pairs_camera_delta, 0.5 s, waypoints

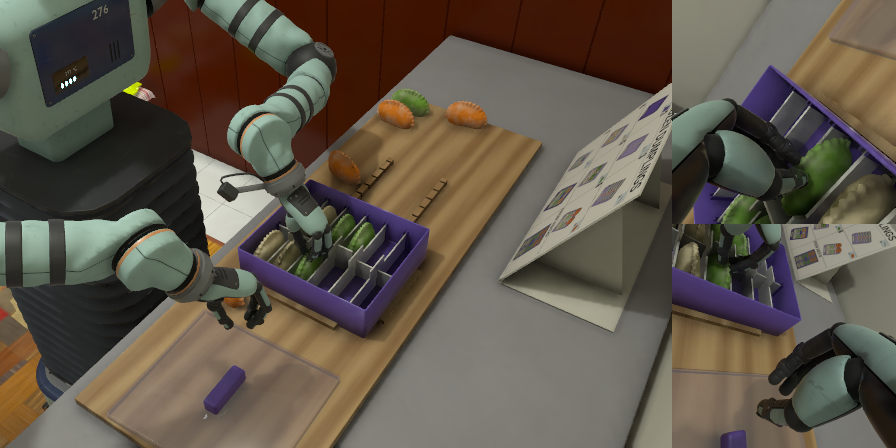R -130 127 908, -1 73 69, 94 -22 24, 15, tips 13 26 105, 18 53 106, 3 53 105. L -43 44 1063, -2 67 74, -80 -45 39, 1, tips 13 -31 105, 18 -46 105, 3 -44 105. Base. Camera 842, 1 -73 -68

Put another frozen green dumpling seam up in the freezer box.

R: grip=+1 thumb thumb_x=+0 thumb_y=+0 thumb_z=+0 index index_x=+0 index_y=+0 index_z=+0 middle middle_x=+0 middle_y=+0 middle_z=+0 | L: position x=+0 y=+8 z=+7 grip=+4 thumb thumb_x=+0 thumb_y=+2 thumb_z=+0 index index_x=+0 index_y=-3 index_z=+0 middle middle_x=+0 middle_y=-3 middle_z=+0 | base forward=+0 left=+0 turn_left=+0.0
